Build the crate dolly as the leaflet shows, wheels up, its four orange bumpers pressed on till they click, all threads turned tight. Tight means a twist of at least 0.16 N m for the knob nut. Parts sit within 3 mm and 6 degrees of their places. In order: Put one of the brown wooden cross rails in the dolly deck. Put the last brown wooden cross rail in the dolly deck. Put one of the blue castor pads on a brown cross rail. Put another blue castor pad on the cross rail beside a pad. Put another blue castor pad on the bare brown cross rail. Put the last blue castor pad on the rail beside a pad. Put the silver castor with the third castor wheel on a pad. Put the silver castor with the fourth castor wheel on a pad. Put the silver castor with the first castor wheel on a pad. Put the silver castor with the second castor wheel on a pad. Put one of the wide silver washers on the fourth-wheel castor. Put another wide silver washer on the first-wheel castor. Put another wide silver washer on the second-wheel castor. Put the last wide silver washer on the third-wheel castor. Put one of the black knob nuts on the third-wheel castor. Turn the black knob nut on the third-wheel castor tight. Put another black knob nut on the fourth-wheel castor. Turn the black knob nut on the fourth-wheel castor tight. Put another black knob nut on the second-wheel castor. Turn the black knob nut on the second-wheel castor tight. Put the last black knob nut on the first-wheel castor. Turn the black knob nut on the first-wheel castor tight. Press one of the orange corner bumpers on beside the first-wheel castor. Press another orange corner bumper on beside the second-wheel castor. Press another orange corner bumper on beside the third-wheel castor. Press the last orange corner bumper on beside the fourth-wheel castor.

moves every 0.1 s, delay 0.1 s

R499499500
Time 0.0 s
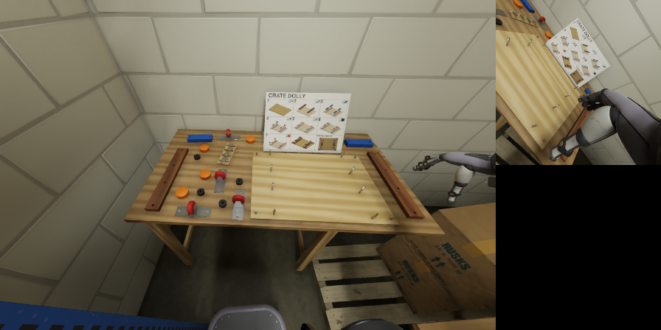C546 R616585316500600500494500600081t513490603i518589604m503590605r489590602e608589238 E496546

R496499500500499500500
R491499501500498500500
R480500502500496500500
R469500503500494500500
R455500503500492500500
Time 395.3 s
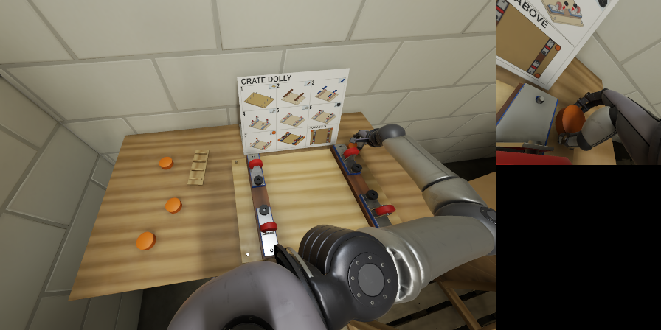C557 R613643363500600500529500596046t512507604i519567605m503566605r492536547e602583268 E477557

Rt500490499i500513500m501512500r500499504
Rt500492500i501513500r500498505
Rt500495500i501507500m502507500r500498506
R499499500t500500501i501500500m502502500r500499504
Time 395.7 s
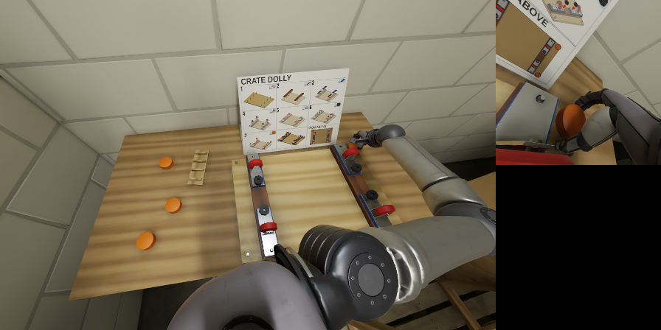C557 R613643363500600500529500596066t512499604i520579605m503577605r492535551e602583267 E477557

Ri500498500r500500503
Rt500502500r500500502
Rt500501500
R499498500r500500501
hold
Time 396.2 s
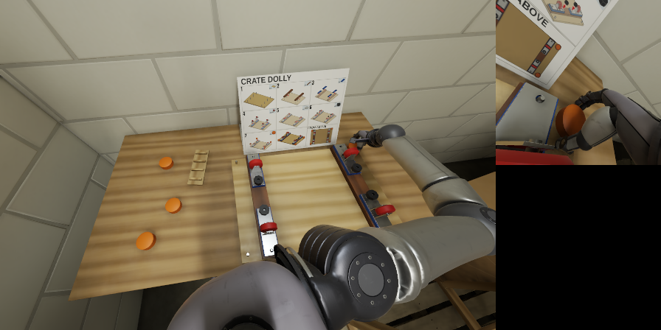C557 R613643363500600500529500596064t512501604i520577605m505577605r492534555e602583267 E477557

hold
R499498500
R499495499
R499489499
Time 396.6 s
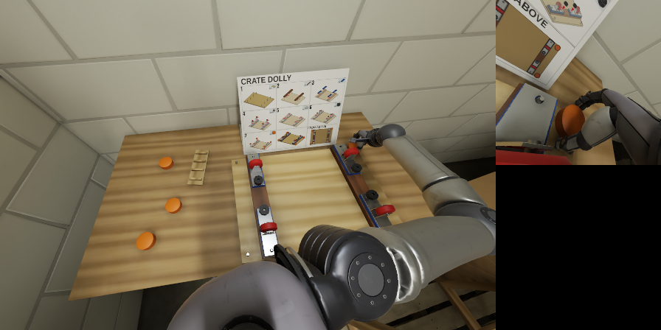C557 R613642363500600500529500596064t512501604i520577605m505577605r492534555e602583267 E477557

R498478499
R496466500500499500500
R488456499500498500500
R479451498500497500500
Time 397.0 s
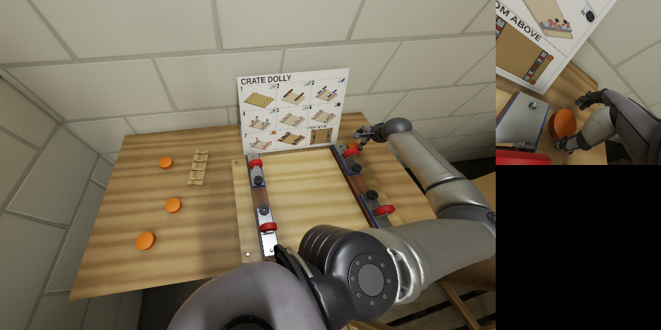C557 R613634363500600500529500596064t512501604i520577605m505577605r492534555e602583266 E477557

R465450497500495500500
R453452496500494500500
R441460495500492500500
R433470494500491500500
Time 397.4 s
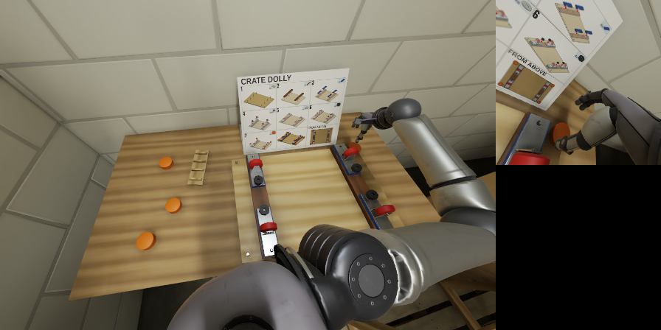C557 R600618362500600500523500597064t512501604i520577605m505577605r492534555e602583265 E477557

R429483494499490500500
R427492494499490500500
R427498494499490500500
R427500493500490501500
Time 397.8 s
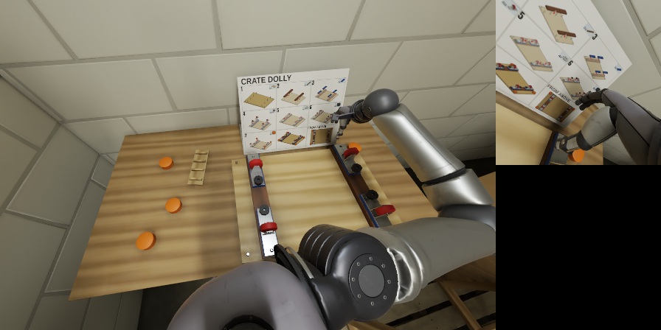C557 R576612360501600500512500599064t512501604i520577605m505577605r492534555e602581267 E477557

R428500493500490501500
R428499493500490501500
R428499493500490500500
R427500494500490500500
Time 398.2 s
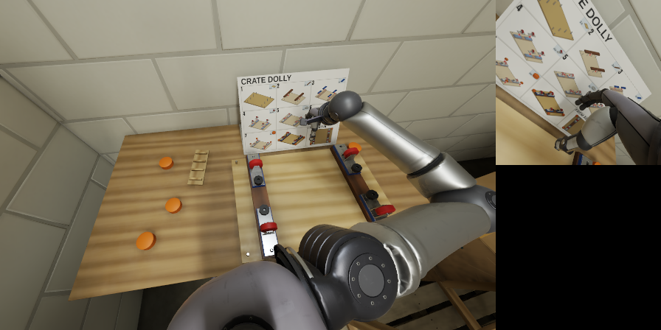C557 R551612358500600500500500600064t512501604i520577605m505577605r492534555e600578275 E477557

R427500494500490500500
R427500493500489500500
R428499493500489501500
R428499493500490501500
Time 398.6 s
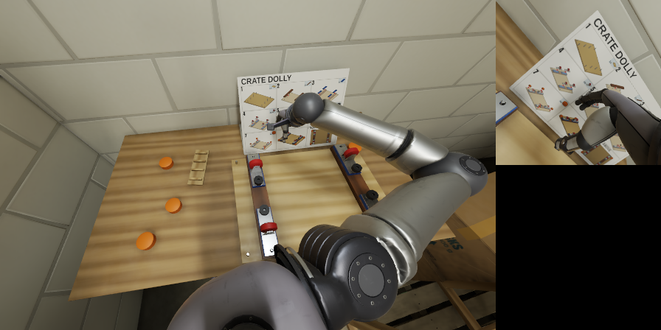C558 R526612355501600500487500599064t512501604i520577605m505577605r492534555e594572289 E477557

R428500493500490501500
R428500493500490500500
R428500493500490500500e451486539
R427499493500490500500e448488536
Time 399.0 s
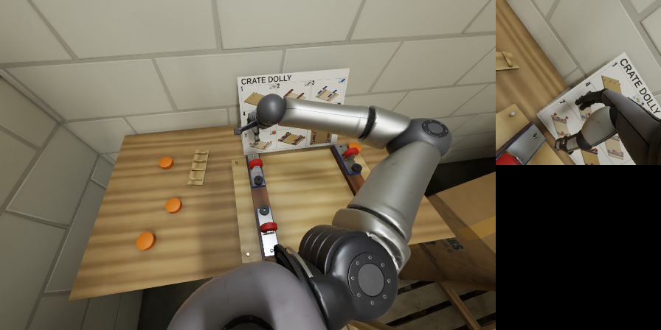C558 R502612353500600500476500597064t512501604i520577605m505577605r492534555e581565304 E477557

R427499493500490501500e447490531
R427499493500490501500e443491527
R428499493500490500500e440493523
R428500492500490500500e441494518
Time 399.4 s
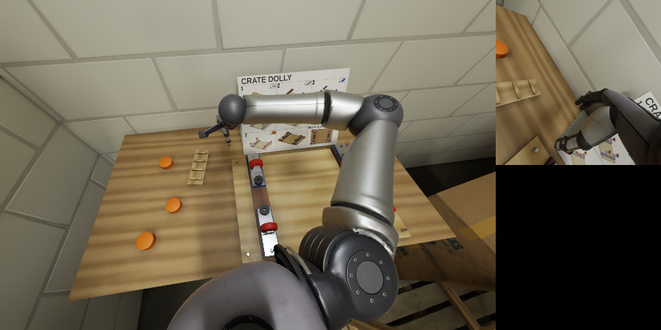C558 R477612351500600500464500593064t512501604i520577605m505577605r492534555e562561315 E477557

R428501492500490500500e439498514
R428504492501490501500e439500509
R428510493501490501500e438506505
R428518493501490501500e436512501
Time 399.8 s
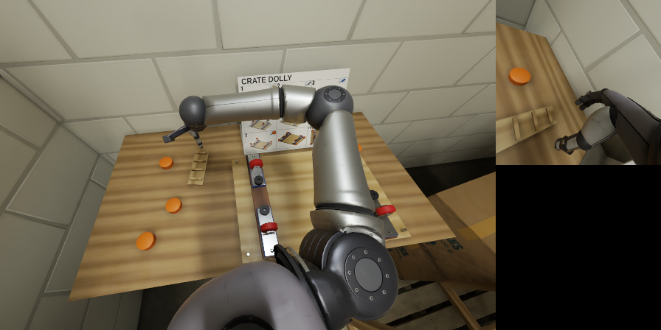C558 R452613349500600500453501588064t512501604i520577605m505577605r492534555e541560321 E477557

R429528493500490500500e435521497
R432535493500490500500
R440540493500492501500
R451542494501493501500
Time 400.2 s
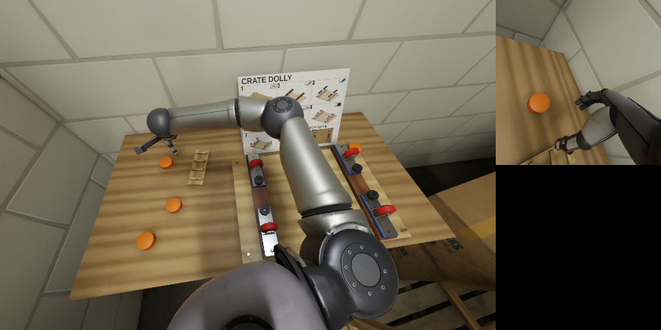C558 R428623346501600499443501582064t512501604i520577605m505577605r492534555e518565320 E477557

R465539496501495501500
R478534498
R489525499e486520494
R496517500501499500500e494514497
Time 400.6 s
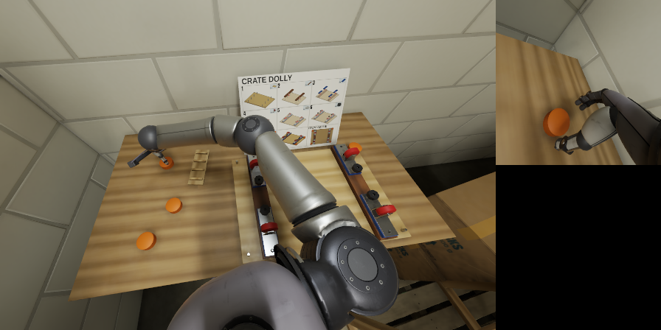C558 R416636345500600499439501579064t512501604i520577605m505577605r492534555e504574315 E477557

R499509500
hold
hold
hold
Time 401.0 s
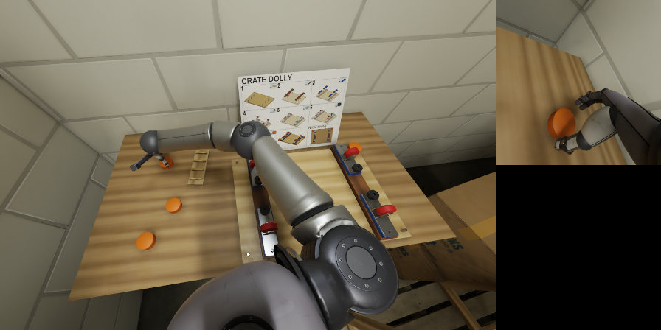C558 R415639345500600500438500578064t512501604i520577605m505577605r492534555e502577315 E477557

hold
hold
R501499498
R502499498
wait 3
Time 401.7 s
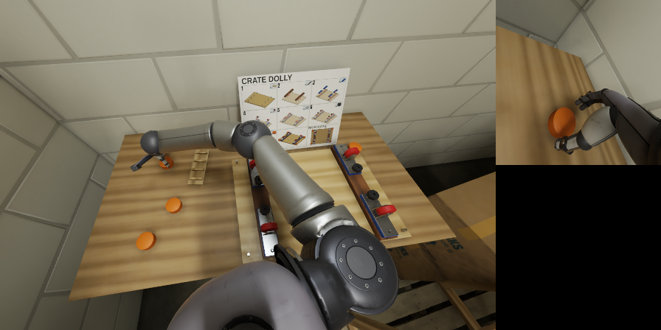C558 R415639345500600500438500578064t512501604i520577605m505577605r492534555e503577315 E477557

hold
R499501499
R499504499500500501500
R499511499
R500516499t500505500i500496500m500496500
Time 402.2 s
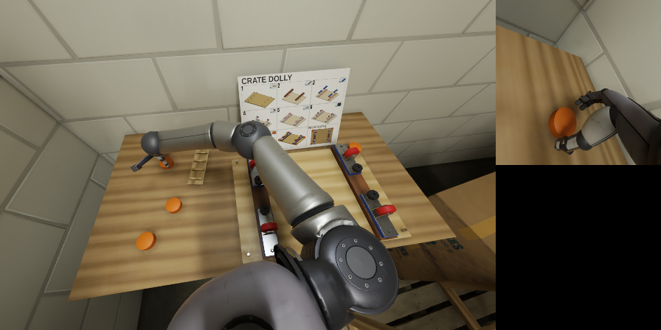C558 R415640345500600500438500578064t512501604i520577605m505577605r492534555e502577315 E477557

R500517499i500495500m500495500
R500513499t500505500i500495500m500495500
R500507499t500505500i500495500m500495500
Rt500505500i500495500m500495500
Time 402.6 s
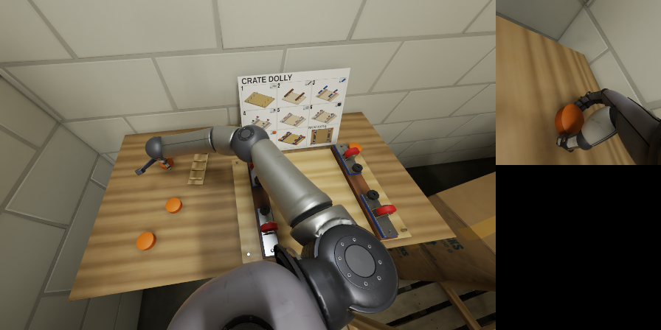C558 R415645345500600500438500578055t512505604i520573605m505573605r492534555e502580314 E477557

Rt500505500i500495500m500495500
Rt500505500i500495500m500495500
Rt500499500i500495500m501500500
Rt500499500i500498500m500501500
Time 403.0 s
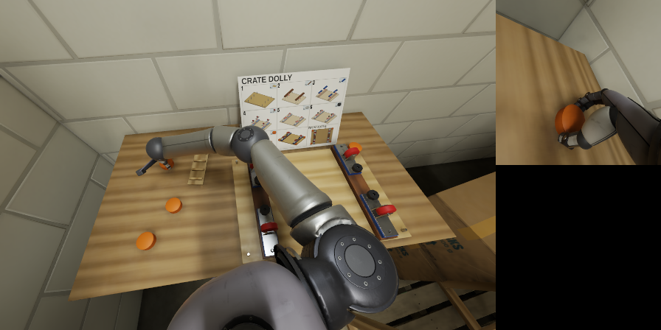C558 R415646345499600500438500578046t513509604i520567605m505568605r492534555e502580314 E477557

Rt501514499i500495500m500494499r500500499
Rt502529495i499489498m499487497r500500497
Rt503538489i499483496m500482495
Rt503535490
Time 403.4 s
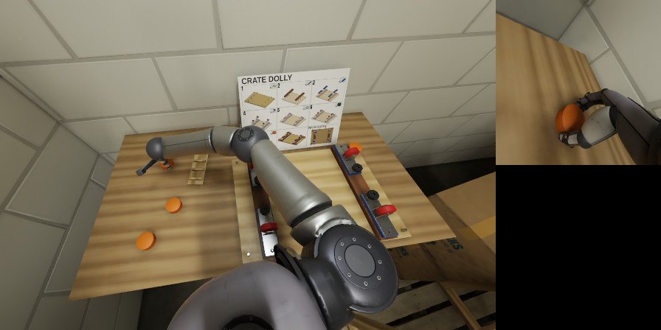C558 R415646345499600500438500578043t513511605i520566605m505568605r492534554e502580314 E477557

Rt503535489i498480496m500481494r500500498
Rr500500498
R500495500r500500498
R500489500500500499500
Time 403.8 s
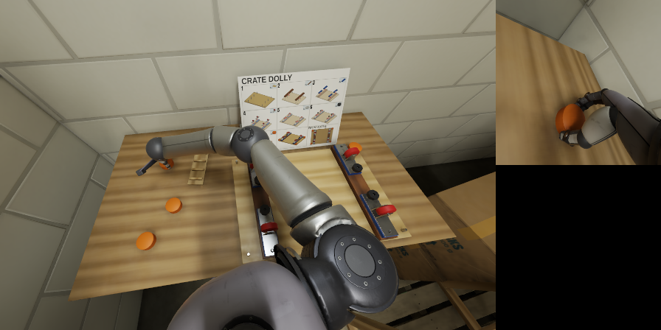C558 R415646345500600500438500578042t513512605i520566605m506568605r492534551e502580314 E477557

R500479499r500500498
R500473499
R500475499
R500482499r500501498
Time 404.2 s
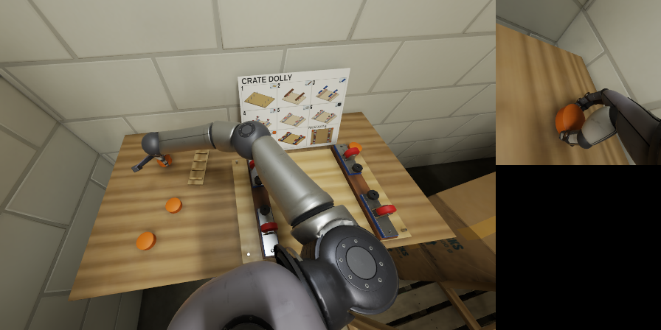C558 R415639345500600500438500578042t513512605i520566605m506568605r492534549e502577315 E477557

R500490499
hold
hold
Rr500501499
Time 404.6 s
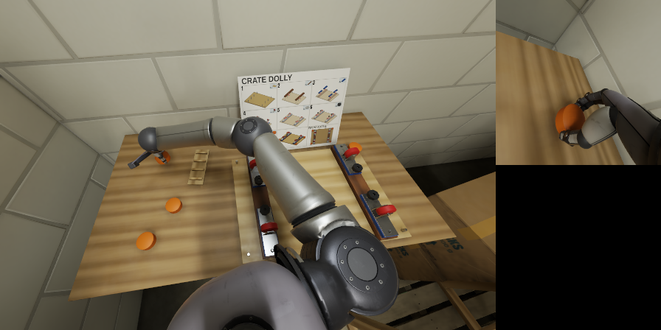C558 R415636345500600500438500578042t513512605i520566605m506568605r492535547e503574315 E477557

hold
B499500499
B491501491
B477504476
B461507459
B450509447
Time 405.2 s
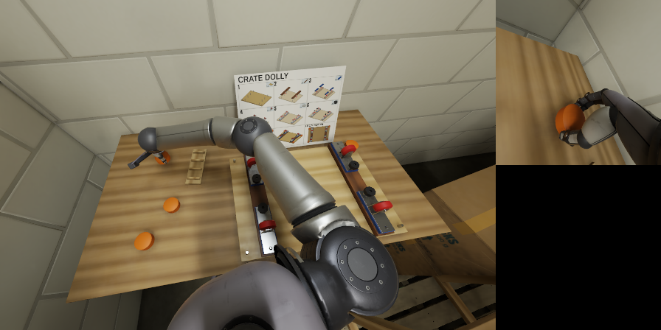C558 R416637344501600499438501578042t513512605i520566605m506568605r492536547e504574313 E477557

B445510442
B447509444
B456508452
B469505466
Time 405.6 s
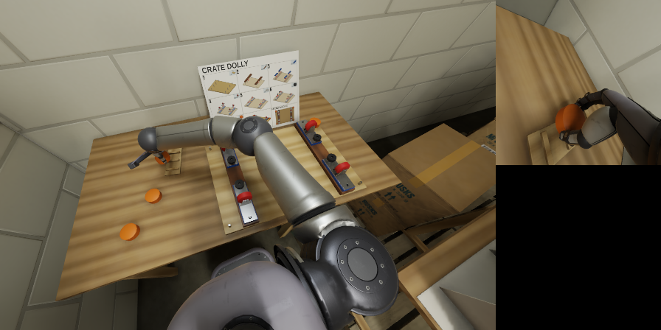C557 R415635345500600500438500578042t513512605i520566605m506568605r492536547e502574316 E477557

B485503483
hold
R498502503
hold
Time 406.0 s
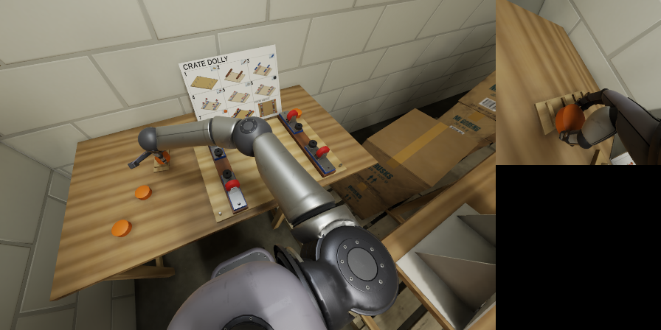C557 R415636346500600500438500578042t513512605i520566605m506568605r492536547e502574316 E477557

hold
hold
hold
hold
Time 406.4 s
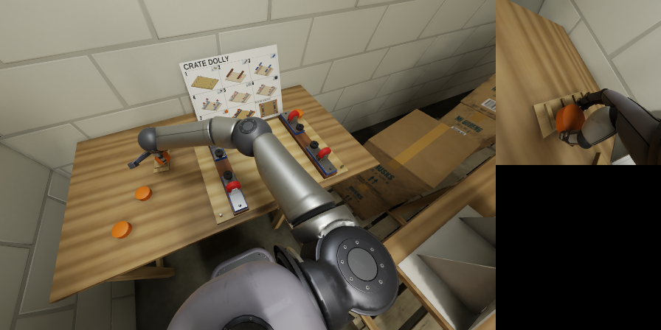C557 R415636345500600500438500578042t513512605i520566605m506568605r492536547e502574315 E477557

R503495502
R508490505500499500500
R516487511500497501500
R524489517500496501500
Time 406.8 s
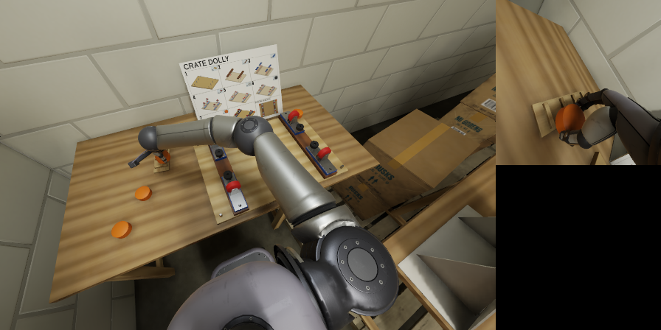C558 R416635346500600500438500578042t513512605i520566605m506568605r492536547e504573315 E477557

R533493525500495500500
R540496531500494500500e536500513
R544499534500493500500
R545499534500493500500
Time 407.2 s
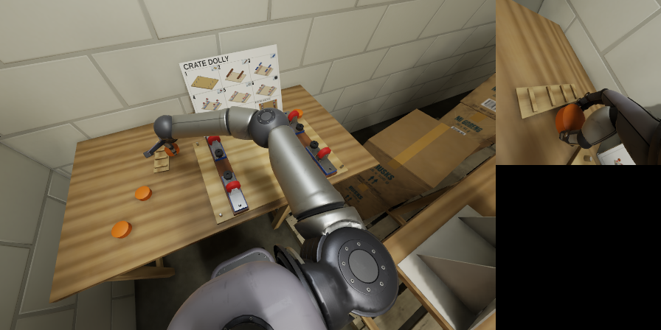C558 R426632354500600500433500575042t513512605i520566605m506568605r492536547e514571319 E477557

R540499531500494500500
R533499526500495500500e526505504
R523503518500496500500
R515506511
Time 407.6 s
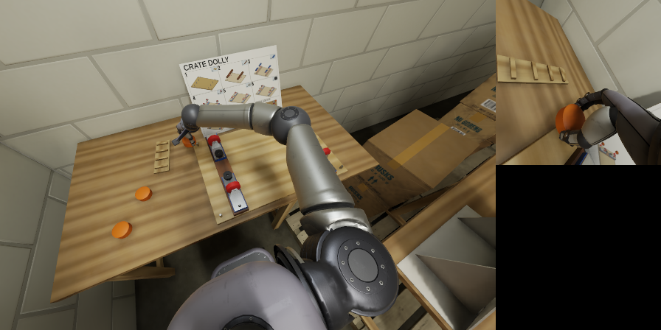C558 R440633365500600500428500569042t513512605i520566605m506568605r492536547e525573322 E477557

R508509505
R503509501
hold
R499502499
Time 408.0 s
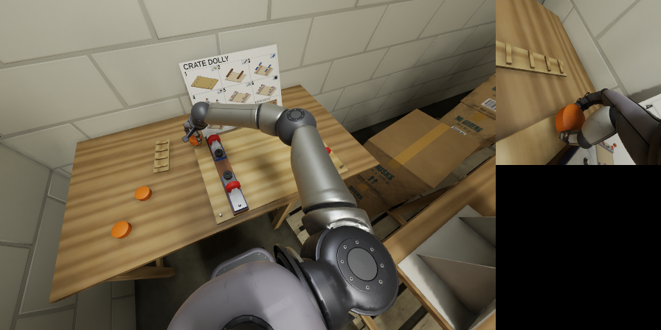C558 R444635368500600500426500568042t513512605i520566605m506568605r492536547e528574322 E477557

hold
hold
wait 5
R499499499501500500500
R499500498
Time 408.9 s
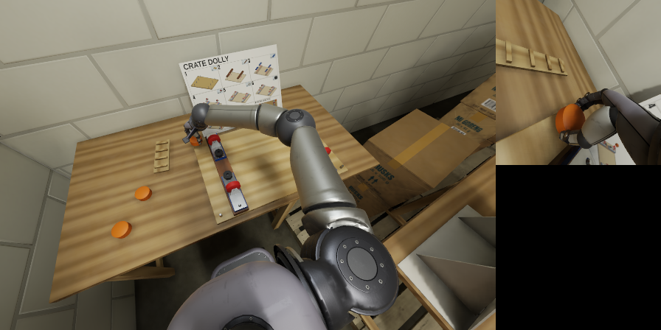C558 R444636368500600500426500568042t513512605i520566605m506568605r492536547e528575322 E477557

R499501498
R499502498
R500504499
R500504499
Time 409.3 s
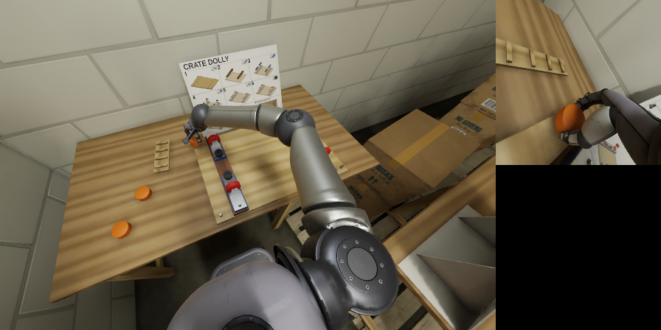C558 R444636368500600500426500568042t513512605i520566605m506568605r492536547e528575322 E477557

R500505499
R499505499
R499505499
R500505499
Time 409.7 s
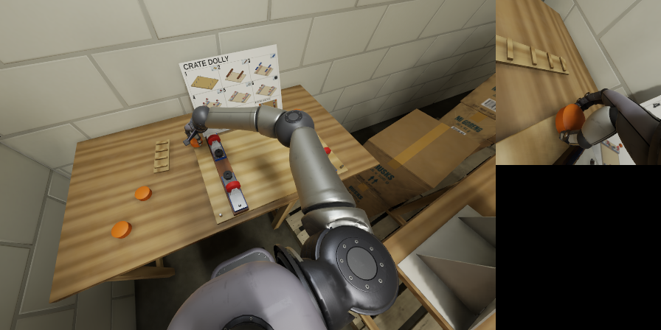C558 R444638368500600500426500568042t513512605i520566605m506568605r492536547e527576322 E477557

R500505499
R500505499
R500504499
R500504499t504535489m498481495
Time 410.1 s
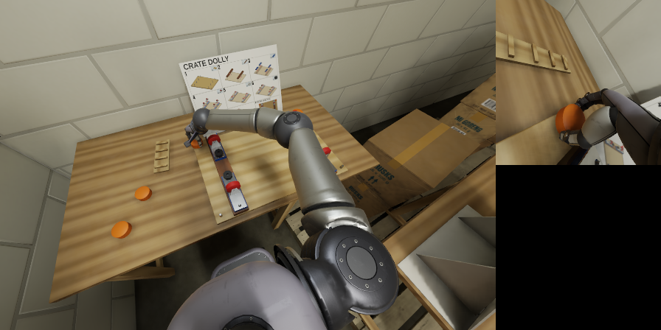C558 R444641368500600500426500568042t513512604i520566605m506568605r492536547e527577322 E477557

R500503499
hold
hold
hold
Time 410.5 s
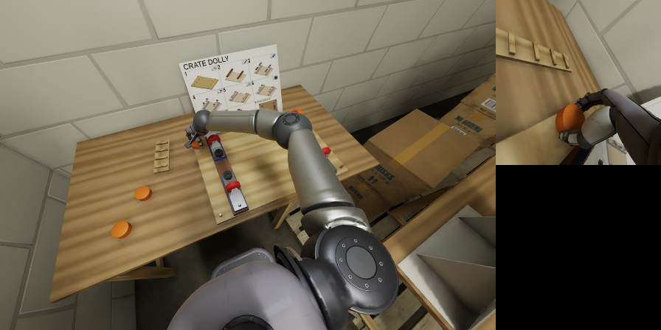C558 R444642368500600500426500568042t514512605i519566605m504567605r492536547e527577322 E477557

hold
hold
R500500499
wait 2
R500503499500500499500t503544481i499475493m501476492
R500505499t503546479i498474492m501475491
R500507499t503547479i498473492m500475491
R499510499
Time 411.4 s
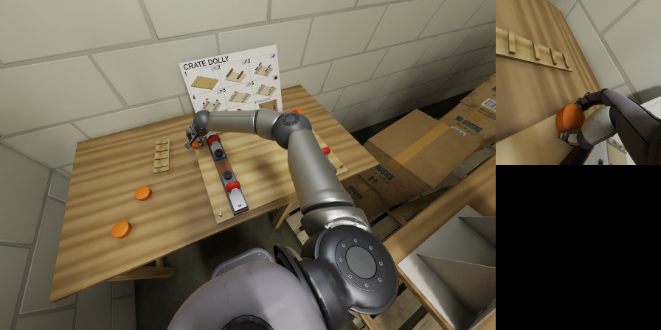C557 R444642369500600501427500568042t513512604i520566605m506567605r492536547e526577322 E477557

R500512499
R500514499
R500516500
R500518500t506547479i498474493
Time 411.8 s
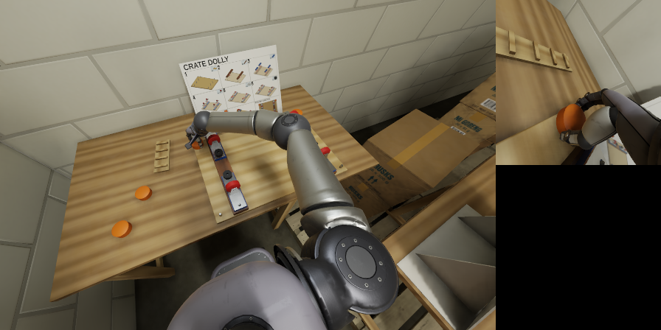C557 R443643369499600501427499568041t512512604i520566605m505567605r492536547e526578323 E477557

hold
hold
R501513500
R501508500
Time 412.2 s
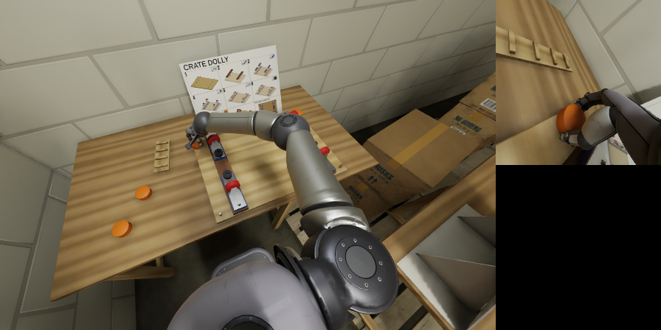C557 R443643370499600502427498568041t512512604i520565605m505567605r492536547e525578323 E477557

R500504500e501503500
R500501499
R500501499
R500501499
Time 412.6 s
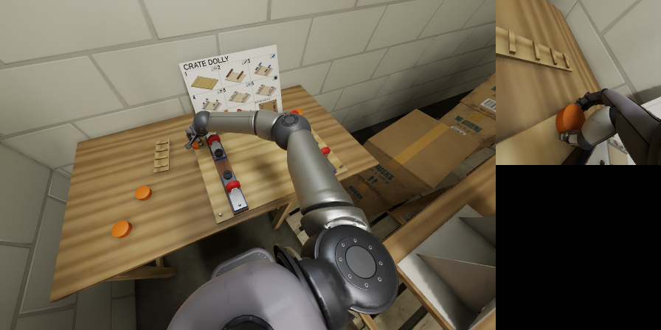C557 R444643369500600501427499568042t512512604i520565605m505567605r492536547e526578322 E477557

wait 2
Rt502527494i499487498m500487497
Rt499500500i500499500m500499500
R500501499t500499500i500501500m500501500
R500501499t500498500i500503500m500502500
Rt500498500i500504500m500503500
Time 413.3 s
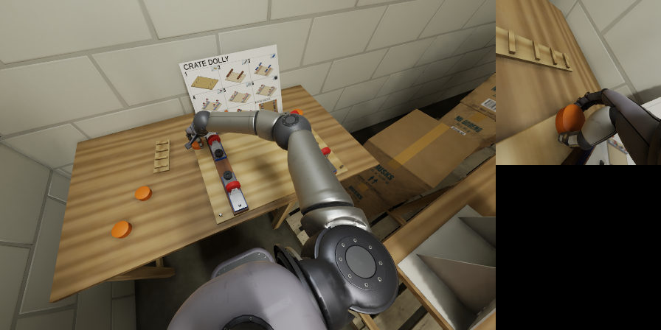C558 R444643368500600501427499568046t513509605i521567605m505569605r492536547e527578322 E477557

Rt500492499i500508500m500508500r500499502
Rt500489499i500511500m500513500r500498505
Rt500492500i500507500m500509500r500498507
Rt500497500m500502500
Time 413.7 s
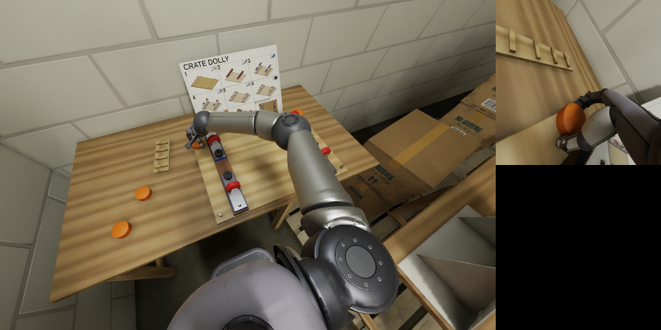C558 R444643368500600500427500568064t512501604i521577606m505579605r492534550e527578322 E477557

Ri499500500r500500504
Rt500502500
R500498499r500500502
hold
hold
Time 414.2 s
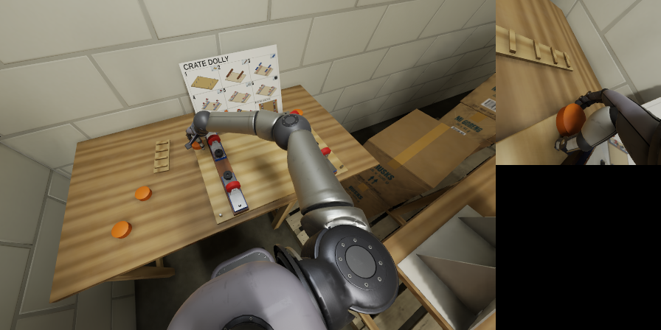C558 R444643368500600500426500568065t512501604i520578605m505578605r492534555e526578322 E477557

hold
R499498499
R499496499
R499493499499499500500
R499487498
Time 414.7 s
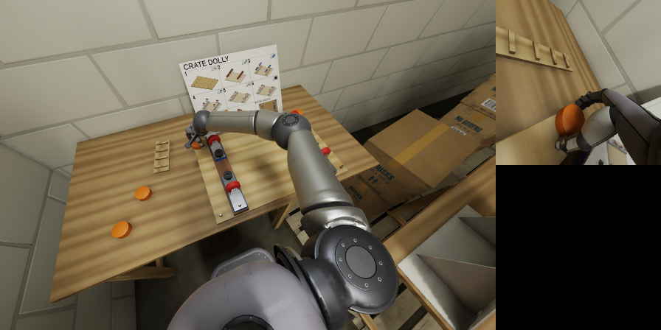C558 R444642368500600500426500568065t512501604i520578605m505578605r492534556e527578322 E477557

R498481497
R495480492500498499500
R489485484500496500500
R482492474500492500500
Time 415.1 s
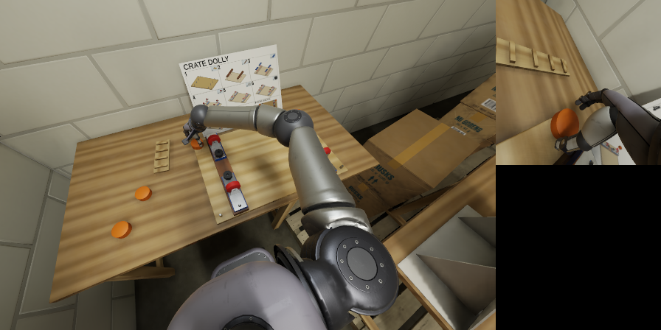C558 R443637367501600499425501566065t512501604i520578605m505578605r492534556e527575322 E477557

R474497464500489500500e491500499
R469499456500487500500e486502499
R464500450500485500500e482502497
R462499447500484500500e479501496
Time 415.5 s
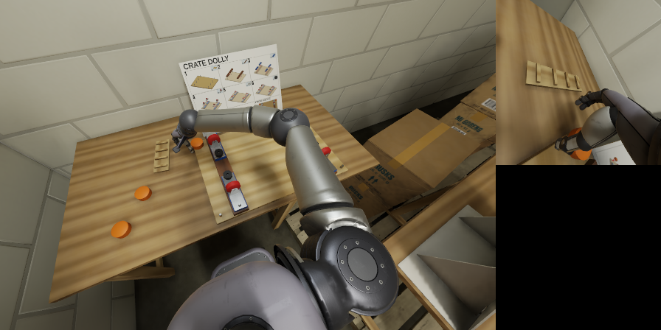C558 R434635355501600499417501556065t512501604i520578605m505578605r492534556e524574322 E477557

R461499445500483500500e475500495
R462499445500483500500e472503493
R462499446500484500500
R462500446499484500500
